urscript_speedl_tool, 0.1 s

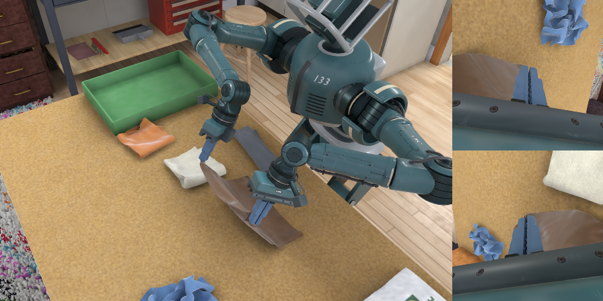R -55 826 850, -40 89 -23, 43 40 80, 2. L 76 824 631, -40 89 -23, -89 -43 -13, 2. Base. Camera 999, 0 69 73, 100 -1 0

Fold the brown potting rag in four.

speedl(in_tool([0.034, -0.065, 0.084, 0.00, 0.00, 0.00]), a=5) # right
rq_move(246) # right
speedl(in_tool([0.026, 0.069, 0.088, 0.00, 0.00, 0.00]), a=5) # left
rq_move(248) # left
set_base([0.000, 0.000, 0.00])
